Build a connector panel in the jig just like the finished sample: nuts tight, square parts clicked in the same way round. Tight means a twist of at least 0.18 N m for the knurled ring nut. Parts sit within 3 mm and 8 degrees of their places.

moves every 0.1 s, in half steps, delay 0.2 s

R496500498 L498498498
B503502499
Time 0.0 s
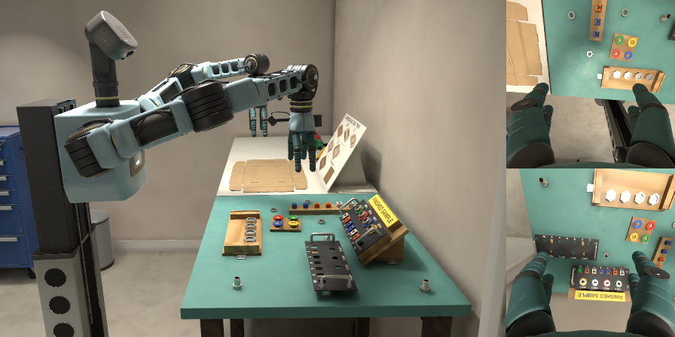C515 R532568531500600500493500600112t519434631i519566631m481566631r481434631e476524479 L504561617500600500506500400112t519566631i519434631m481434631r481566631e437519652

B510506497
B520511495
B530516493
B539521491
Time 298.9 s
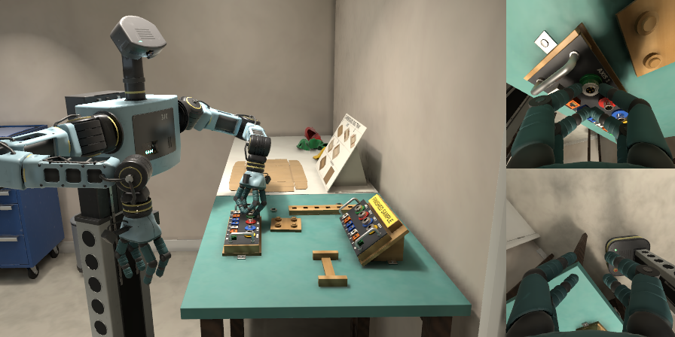C515 R441609459500600500415500552038t518473631i519527631m481526631r481474631e364549462 L494623583478595477572500431019t519517630i519482631m481494626r481506626e493569671

L497500518500632500500t500499500i500499500m500500499r500500499
L499500516500602502500t500502500i500498500m500498500r500502500
L500498510500562500500t500503500i500495500m500496500r500504500
Lt500503500
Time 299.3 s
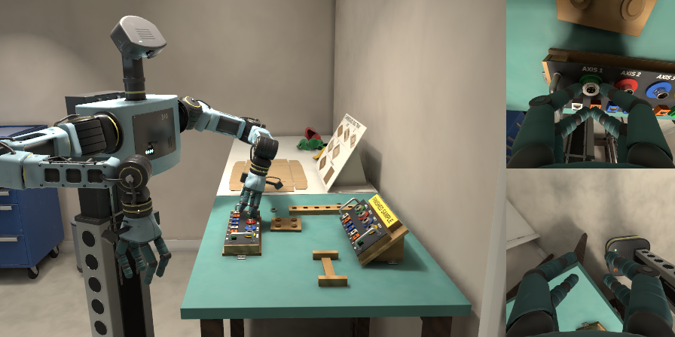C515 R441609459500600500415500552038t518473631i519527631m481526631r481474631e364549462 L492623586468595500500500400020t519519631i519482631m481493627r481507627e498571662

L498498504500510500500
Li500499500
hold
hold
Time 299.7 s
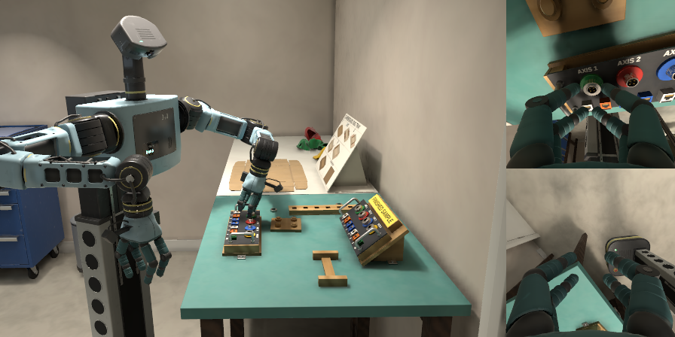C515 R441609460500600500415500552038t518473631i519527631m481526631r481474631e364549462 L493623587469595509473500404028t519522631i519478631m481490627r481510627e500571659

L498496498500468500500m500498501r500502501
L498494494500434500500m500493503r500508503
L498494492500398500500m500491503r500510503
L500496490500378500500t500501500i500499500m500491503r500509503
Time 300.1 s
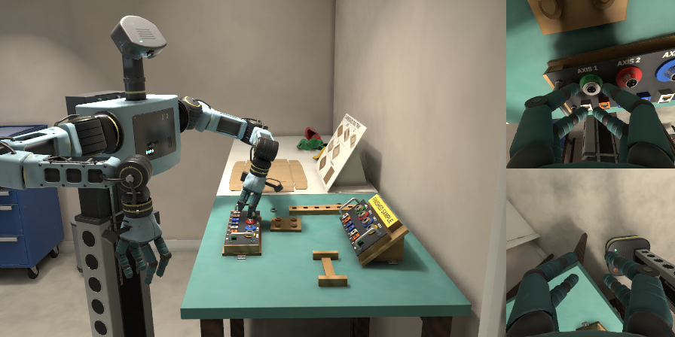C515 R441609459500600500415500552038t518473631i519527631m481526631r481474631e364549462 L492623587468595506480500402028t519522631i519478631m481488627r481511627e499571659

L504498490498368500500m500493502r500507502
L506498490498364500500
L508500490498364500500
L510498490498362500500
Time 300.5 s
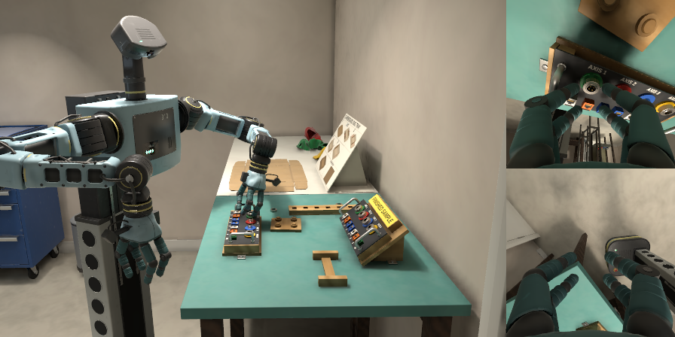C515 R441609460500600500415500552038t518473631i519527631m481526631r481474631e364549462 L493622584472595485546500411030t519523631i519477631m481479630r481521630e496570667

L510498494498362502500
L512498497498362502500e483490525
L512502499498362502500e489500514
L514506501498364500500t500496500i500504500m500504500r500496500e496512502
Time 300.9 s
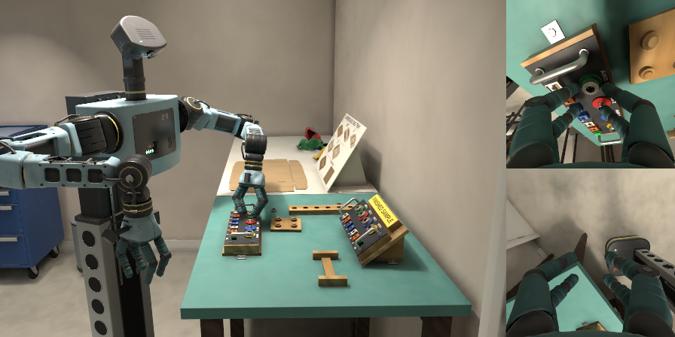C515 R441609460500600500415500552038t518473631i519527631m481526631r481474631e364549462 L495622582490595470595499468030t519523631i519477631m481478631r481523631e491568674

L512504504498374500500e501522488
L510502504498388500500t500496500i500504500r500496500e505526482
L506500504498422500500t500496500i500504500m500504500r500496500
L502500502498462500500t500499499i500503499m500502499r500497499
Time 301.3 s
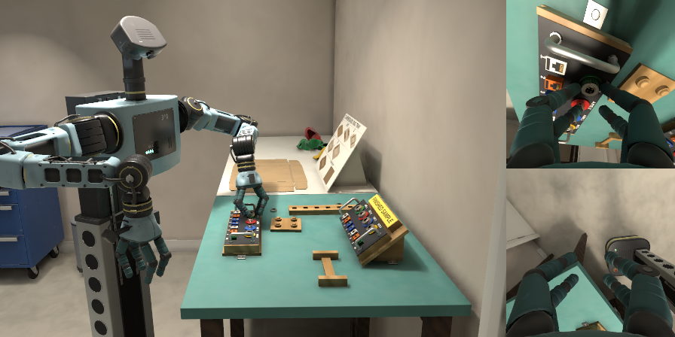C515 R441609460500600500415500552038t518473631i519527631m481526631r481474631e364549462 L498623583513595471591500541025t519520631i519479631m481480631r481520631e490569676

L498500502500516500500t500495498i500510497m500509497r500491497
L492500500500562500500t500489496i500518493m500516493r500484493
L490500500500598500500t500487495i500521491m500519492r500481492
L486498499500620500500m500513494r500487494
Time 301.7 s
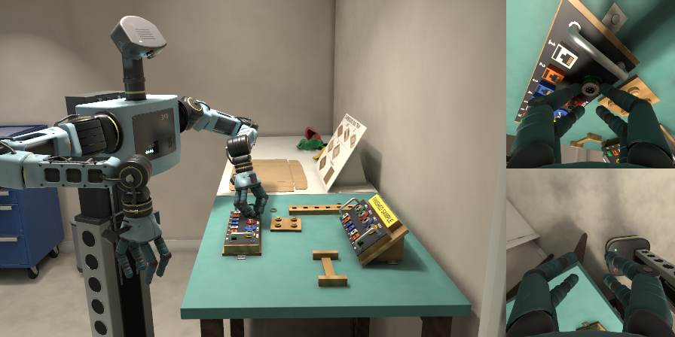C515 R441609459500600500415500552038t518473631i519527631m481526631r481474631e364549462 L499623583518595473583500556021t519518630i519481631m481486629r481514629e490571674

L486498501500632500500t500486495i500522491m500510496r500490496
L484498503498636500500m500509496
L484498505498638500500
L486498509498638500500
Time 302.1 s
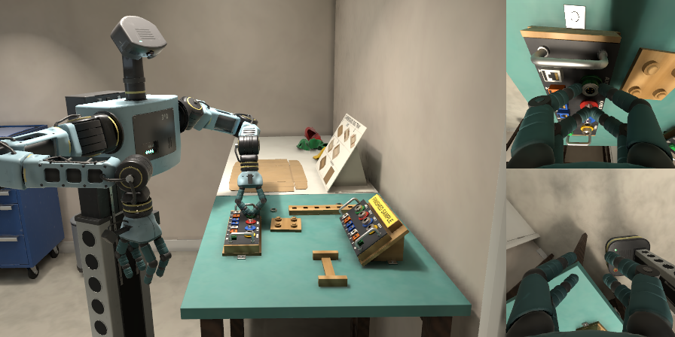C515 R441609459500600500415500552038t518473631i519527631m481526631r481474631e364549462 L496623582498595468600500494019t519517630i519482630m481494626r481506626e490568676

L488498511500640500500
L489500514500640500500t499487496i500520492m500508497r500492496
L491500516500638500500
L493498518500636500500t500491497i500515495m500505498r500495498
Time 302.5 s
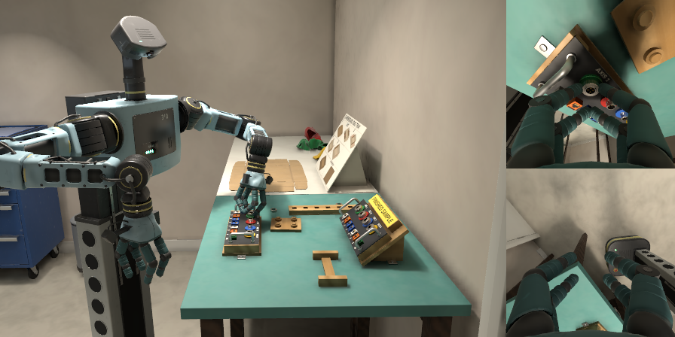C515 R441609459500600500415500552038t518473631i519527631m481526631r481474631e364549462 L494623583476595479567500425019t519517630i519482630m481494626r481505627e493569672

L495500518500628500500t500497499i500505499m500502499r500498499
L497498516500612500500t501501500i500498500m500499500r500501500e526500449
L499500512500576500500t500502500i500496500m500497500r500503500
L500500508500542500500t500503500i500495500m500496500r500504500
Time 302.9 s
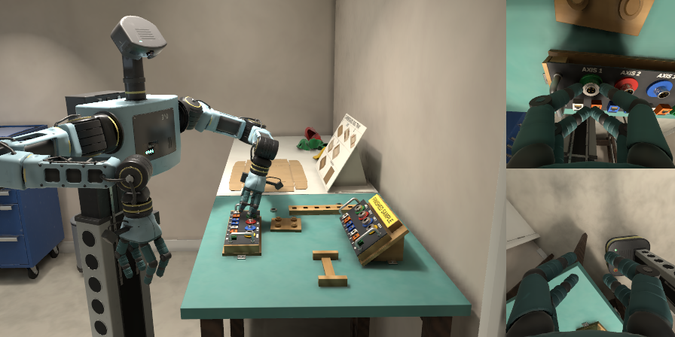C515 R441609459500600500415500552038t518473631i519527631m481526631r481474631e364549462 L492623586468595500498500400020t519519631i519482631m481493627r481506627e498571663

L500500504500516500500
Lt500502499i500499500
hold
Lm500498500r500502500
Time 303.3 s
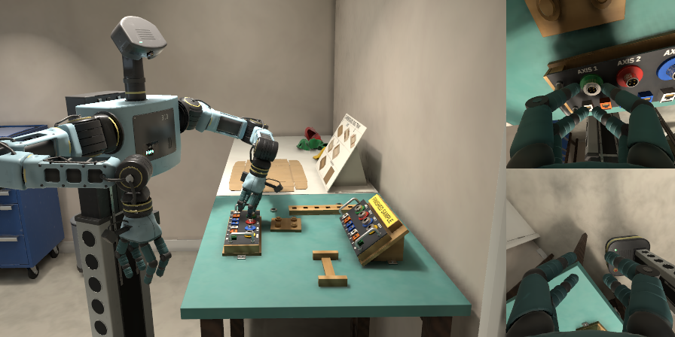C515 R441609460500600500415500552038t518473631i519527631m481526631r481474631e364549462 L493623587469595509472500404028t519522631i519478631m481490627r481510627e500571659

L498498500500482500500t500499501i500499500m500493502r500508502
L498496496500448500500t500500501i500499500m500491503r500510503
L498496494500412500500m500491503r500510503
L498496490500384500500m500493502
L503496488498368500500r500504501
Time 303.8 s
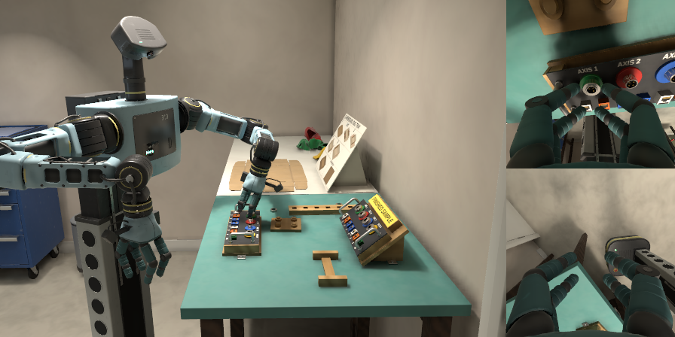C515 R441609459500600500415500552038t518473631i519527631m481526631r481474631e364549462 L493623587468595506481500402028t519522631i519478631m481484629r481516629e499571659

L504498488498360500500
L508498490498356500500
L510496492498356502500
L510496494498356502500
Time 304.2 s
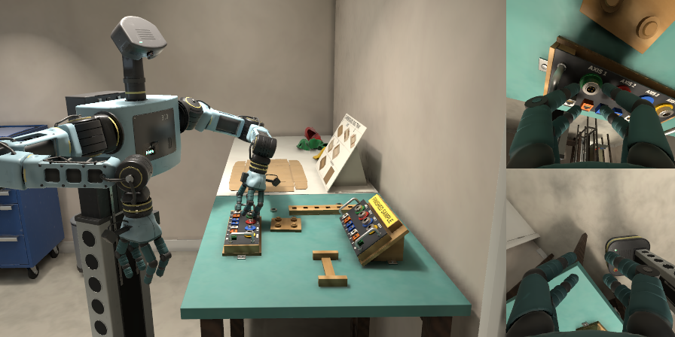C515 R441609460500600500415500552038t518473631i519527631m481526631r481474631e364549462 L493623584472595485548500412029t519522631i519478631m481478631r481522631e495570668

L512496497498356502500
L512498499498356500500
L514498501498356500500e496508502
L514498503498356500500
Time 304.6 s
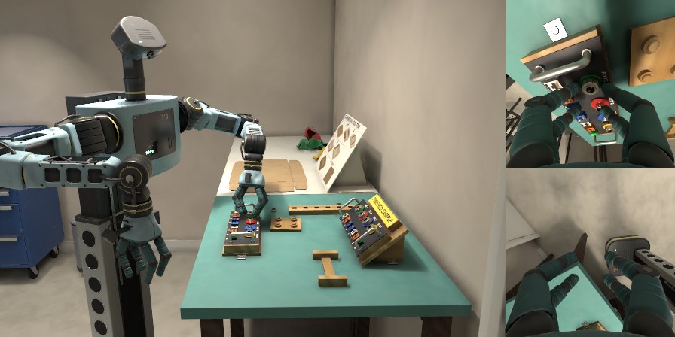C515 R441609460500600500415500552038t518473631i519527631m481526631r481474631e364549462 L495622583492595469597500475029t519522631i519477631m481478631r481522631e490568675

L512498506496356500500
L510500508498360500500
L508498510498370498500
L506498510498400498500
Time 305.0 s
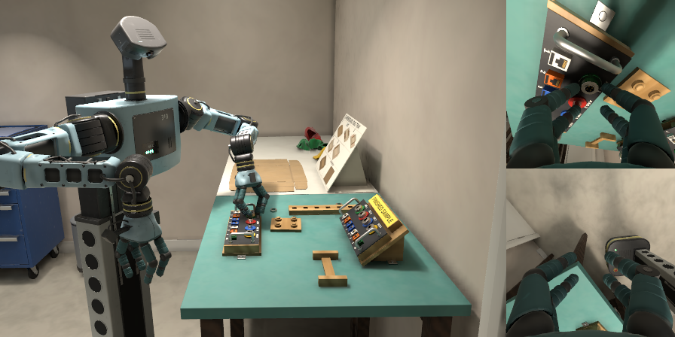C515 R441609460500600500415500552038t518473631i519527631m481526631r481474631e364549462 L498622583517595473585500553029t519522631i519477631m481478631r481522631e490570674

L504498508500438498500
hold
hold
hold
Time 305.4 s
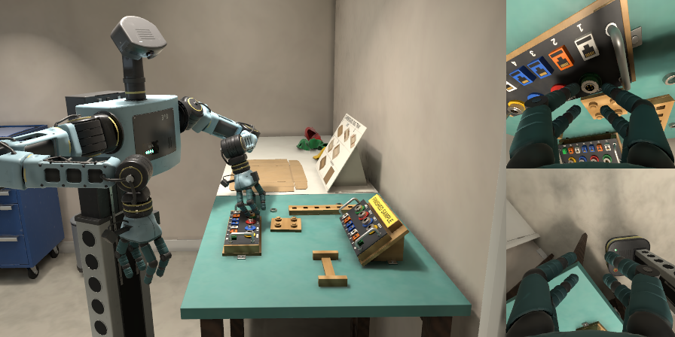C515 R441609459500600500415500552038t518473631i519527631m481526631r481474631e364549462 L500622584530594487540500592029t519522631i519477631m481478631r481522631e492578668

hold
Lt500496500i500504500m500504500r500496500
hold
Lt500496500i500504500r500496500
Lt500496500i500499500m500504500r500496500
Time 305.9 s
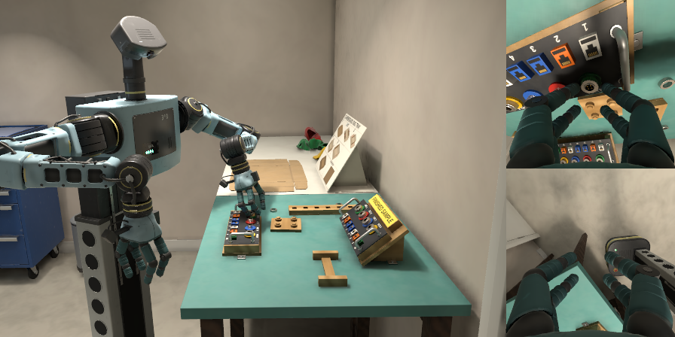C515 R441609459500600500415500552038t518473631i519527631m481526631r481474631e364549462 L500622585531594489536500593028t519522631i519478631m481478631r481522631e492578667

Lt500496500m500504500r500496500
Lt500501500r500496500
Lm500504500r500496500
Lm500504500r500496500
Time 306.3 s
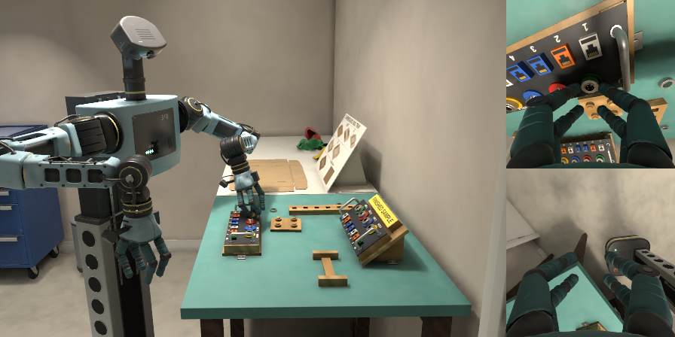C515 R441609459500600500415500552038t518473631i519527631m481526631r481474631e364549462 L500622585531594489536500593023t519517631i519478631m481483631r481517631e492578667

Lr500496500
Lm500504500r500496500
Lm500504500r500496500
Lr500496500
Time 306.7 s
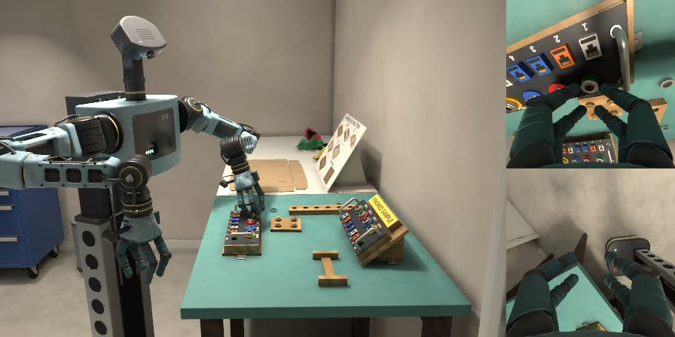C515 R441609459500600500415500552038t518473631i519527631m481526631r481474631e364549462 L500622585531594489536500593025t519519631i519478631m481487631r481513631e492578667

Lm500504500r500501500
Lm500504500
Lm500504500
Lm500502500r500501500
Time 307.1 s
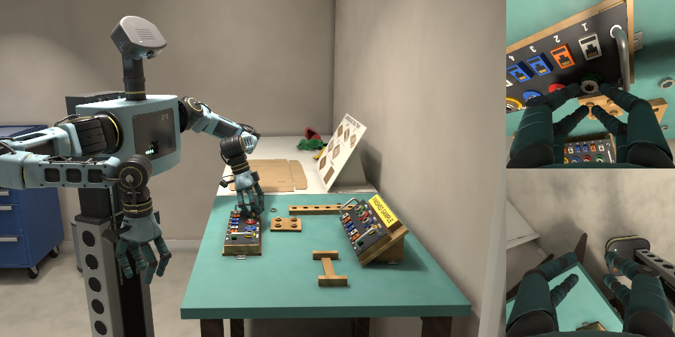C515 R441609459500600500415500552038t518473631i519527631m481526631r481474631e364549462 L500622585531594489536500593025t519519631i519478631m481491631r481509631e492578667

Lt500490497i500515495m500512494r500485494
Lt500496500i500504500m500502500r500496500
Lt500501501i500499501r500497501
Lr500497501
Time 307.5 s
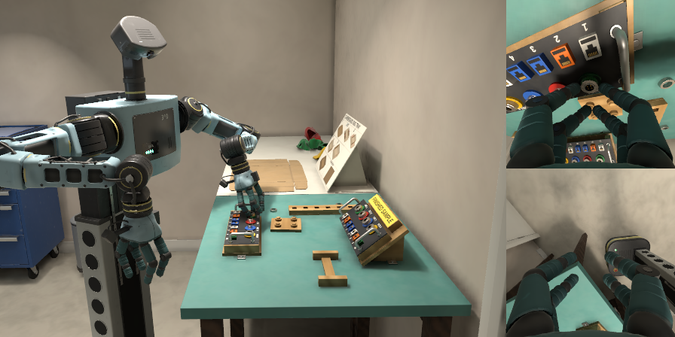C515 R441609459500600500415500552038t518473631i519527631m481526631r481474631e364549462 L500622585531594489536500593022t519518631i519479631m481495630r481509630e492578667

Lt500498499i500503499m500502499r500497499
Lt500487495i500519493m500517491r500483491
Lt499478490i500533484m500529480r500471480
Lt499475487i500538478m500534473r500466474
L498500502500504500500t500479489i500534481m500531476r500469477
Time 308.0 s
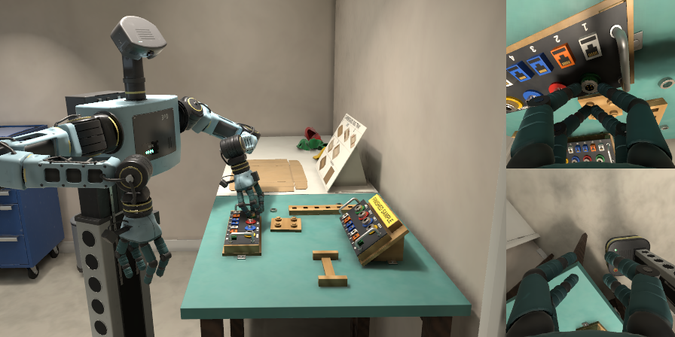C515 R441609459500600500415500552038t518473631i519527631m481526631r481474631e364549462 L500622585531594489536500593019t519516630i519481631m481496630r481507631e492578667

L498504500500528500500t500483491i500528484m500531477r500469478
L496504496500558500500t501482491i500528483m500532476r500468477
L492504496500588500500t500481490i500529482m500533475r500467476
L490504494500606500500
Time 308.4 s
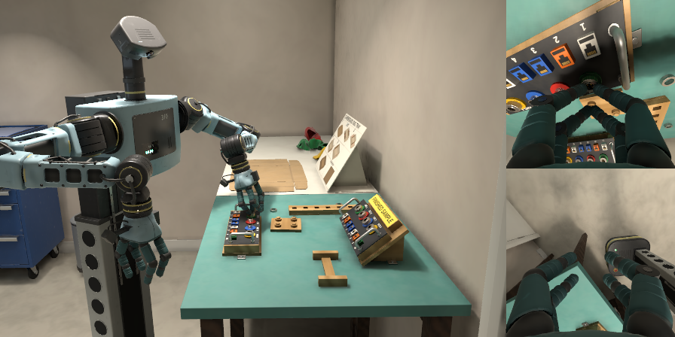C515 R441609459500600500415500552038t518473631i519527631m481526631r481474631e364549462 L500622584530595486543500590007t518511628i519487629m481496630r481506630e492578667

L488504496500616500500e490452542
L486504497500620500500
L486504499498622500500
L484504501498620500500
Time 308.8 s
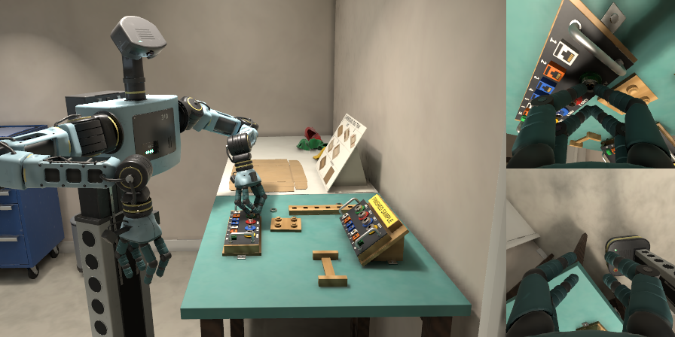C515 R441609459500600500415500552038t518473631i519527631m481526631r481474631e364549462 L499622582517595473585500553007t518511628i519487629m481496630r481506630e490572673

L486504503498612500500
L486504505498600500500
L490504506498568500500
L494504506500538500500
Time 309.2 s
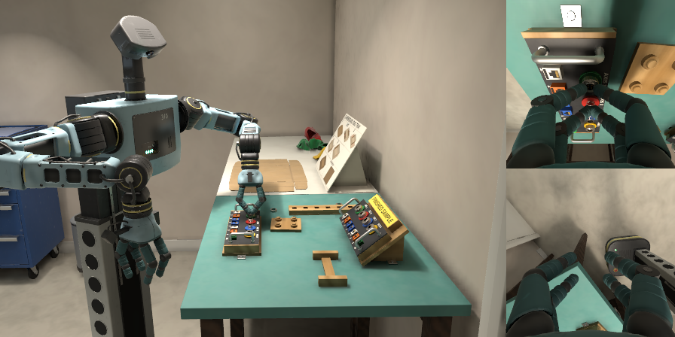C515 R441609459500600500415500552038t518473631i519527631m481526631r481474631e364549462 L496622582497595468600500490008t518511628i519487629m481496630r481506630e490567676

L496504506500516500500
hold
hold
hold
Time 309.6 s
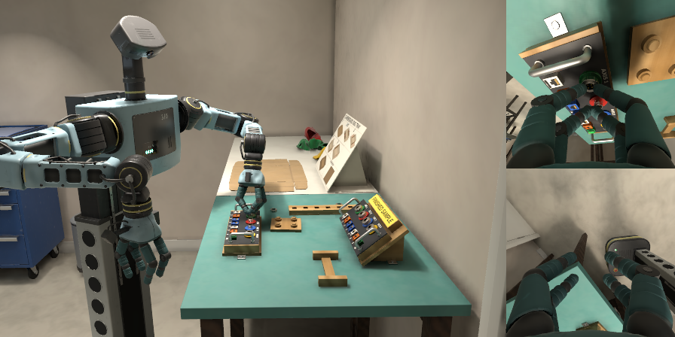C515 R441609459500600500415500552038t518473631i519527631m481526631r481474631e364549462 L495621582490595469595500468008t518511628i519487629m481496630r481506630e491567675

L496504506500512500500
L496504506500524500500
L494504508500540500500
L494504508500554500500
L492504510500564500500
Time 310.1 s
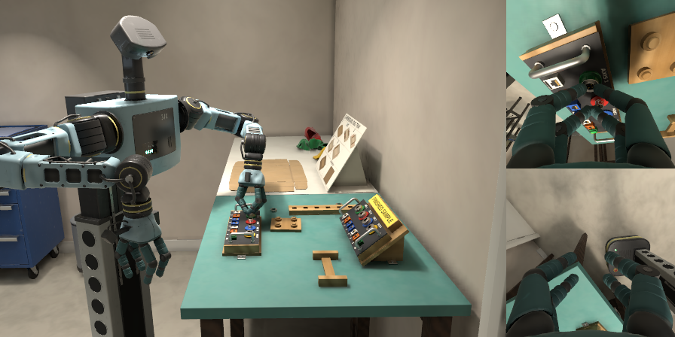C515 R441609459500600500415500552038t518473631i519527631m481526631r481474631e364549462 L495621582489595470593499463008t519511629i519487629m481496630r481506630e491567675

L494504510500566500500
L494504510500558500500i500530481m500533474r500467475
L496504510500546500500
L498504508500530502500
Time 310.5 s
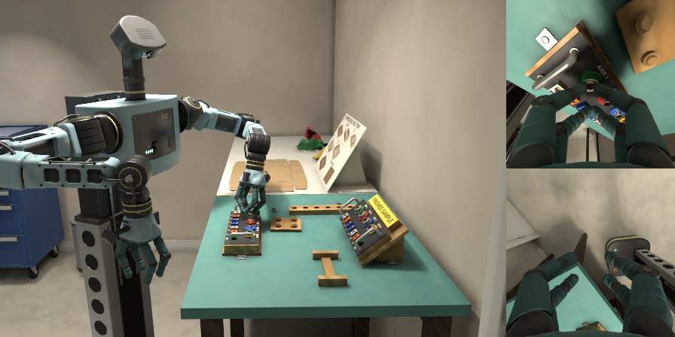C515 R441609459500600500415500552038t518473631i519527631m481526631r481474631e364549462 L494621582480595474577499437008t519511629i519487629m481496630r481506630e493568672

hold
L498506506500508500500
hold
hold
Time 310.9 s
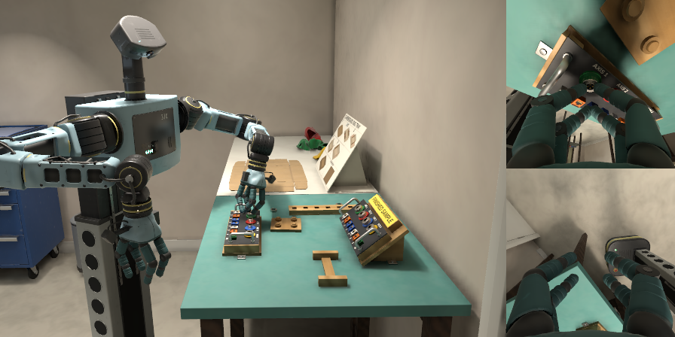C515 R441609459500600500415500552038t518473631i519527631m481526631r481474631e364549462 L493621583475595479563500423008t520511629i519487629m481496630r481506630e494569670

hold
L498506506500510502500
L498506506500520502500
L496506508500532502500
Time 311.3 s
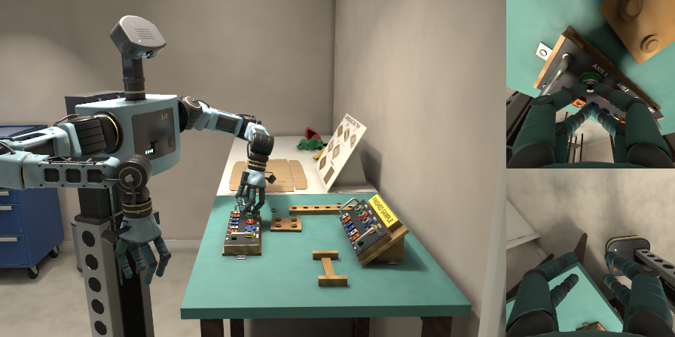C515 R441609459500600500415500552038t518473631i519527631m481526631r481474631e364549462 L493621583475595479563499422008t520511629i519487629m481496630r481506630e494569670

L496506508500542500500
L496506508500542500500
L496506508500536500500
L498506508500524502500
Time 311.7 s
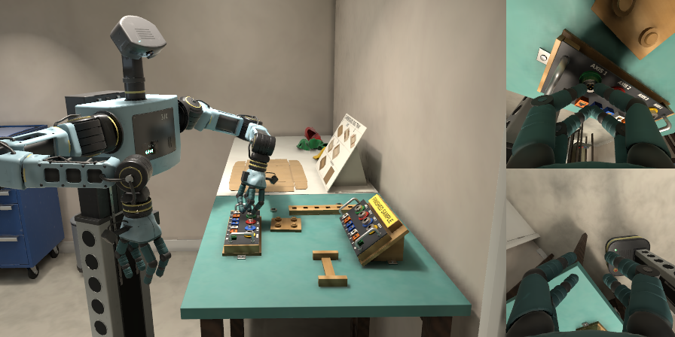C515 R441609459500600500415500552038t518473631i519527631m481526631r481474631e364549462 L493621584473595483551500414007t520511629i519488629m481496630r481506630e495569669

L498506506
hold
hold
hold
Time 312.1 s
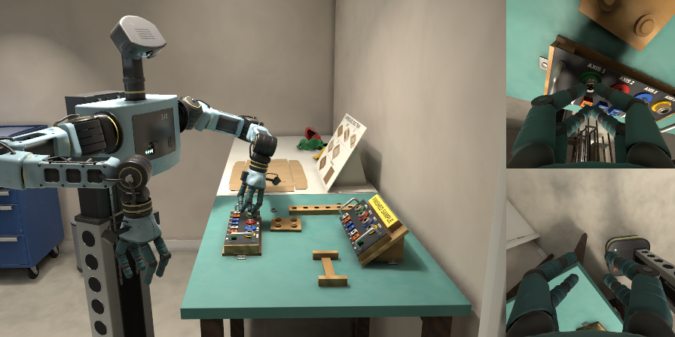C515 R441609459500600500415500552038t518473631i519527631m481526631r481474631e364549462 L493621584470595488538500408007t520511629i519488629m481496630r481506630e496570667

L500500504500500500500
hold
hold
hold
L500500504500500500500
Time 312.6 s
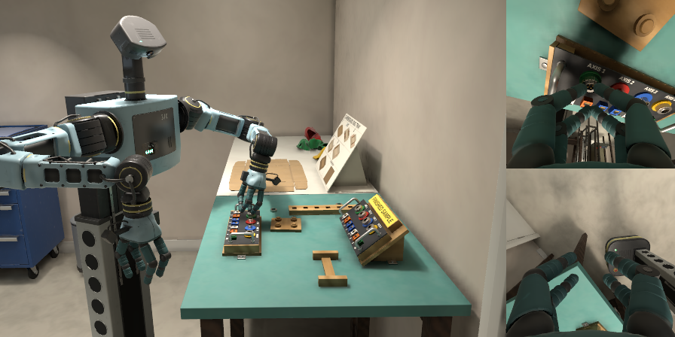C515 R441609459500600500415500552038t518473631i519527631m481526631r481474631e364549462 L493621584470595488538500408007t520511629i519488629m481496630r481506630e496570667

hold
Lm500532474r500468475
hold
Li500529482m500530475r500470476
Lt499489495i500520490m500518486r500482486
Lt499503500i500502499m500493498r500505498
Lt499512502i500489502m500477501r500521501
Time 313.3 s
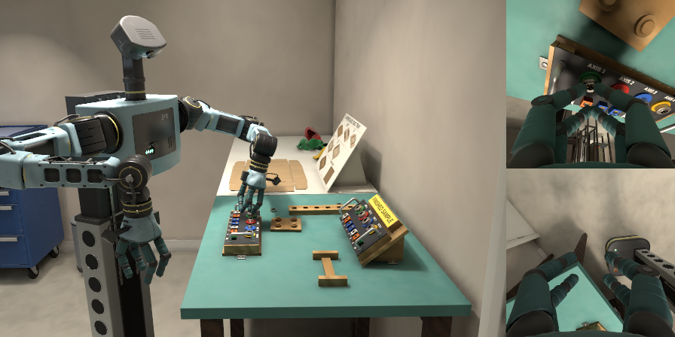C515 R441609459500600500415500552038t518473631i519527631m481526631r481474631e364549462 L493621584470595487539500408007t520511629i519488629m481497629r481506630e496570667

Lt499514503i500487503m500476503r500522503
Lt499514503i500484503m500482503r500517503
L498500500t500505501i500493501r500507501
Li500498500m500498500
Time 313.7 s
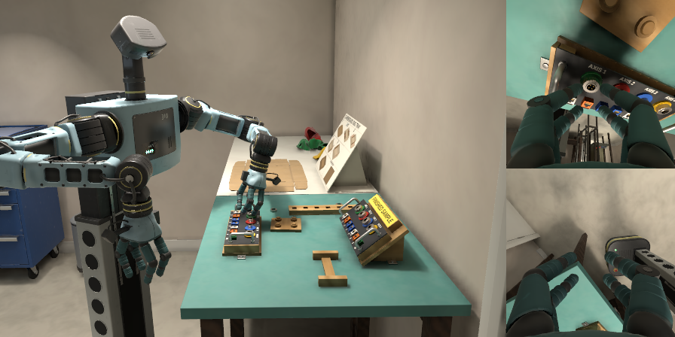C515 R441609460500600500415500552038t518473631i519527631m481526631r481474631e364549462 L493621585470595487539500408027t519523631i519479630m481478630r481523631e496570667

Lt500498500i500501500r500499500
L498494504500502500500m500501500
L500486506500506500500
L508470508500508500500m500501500r500499500
L519458515500512498500m500501500
